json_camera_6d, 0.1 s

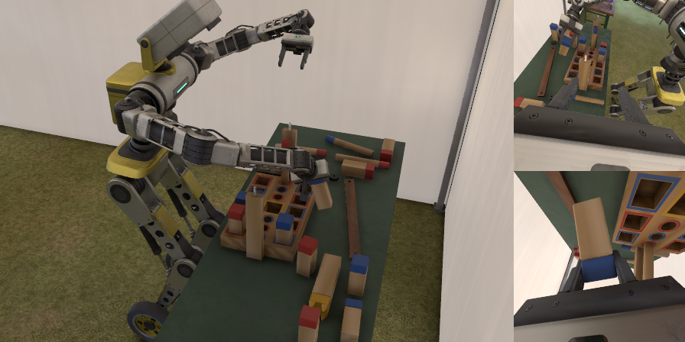R 194 28 1680, 35 26 90, -93 22 30, 45. L 124 -387 1904, -26 88 -39, -95 -17 25, 71. Base. Camera 1162, 0 -82 -57
{"right": {"position": [0.194, 0.028, 1.680], "rotation": [0.119, 0.942, -0.314, -0.929, 0.216, 0.299], "gripper": 0.045}, "left": {"position": [0.124, -0.387, 1.904], "rotation": [-0.152, -0.439, -0.886, -0.953, -0.174, 0.249], "gripper": 0.071}, "base": [0.000, 0.000, 0.000]}

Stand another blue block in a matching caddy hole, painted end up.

{"right": {"position": [0.186, -0.007, 1.734], "rotation": [-0.037, 0.986, -0.164, -0.955, 0.013, 0.298], "gripper": 0.032}, "left": {"position": [0.124, -0.386, 1.905], "rotation": [-0.151, -0.439, -0.886, -0.953, -0.174, 0.249], "gripper": 0.071}, "base": [0.000, 0.000, 0.000]}
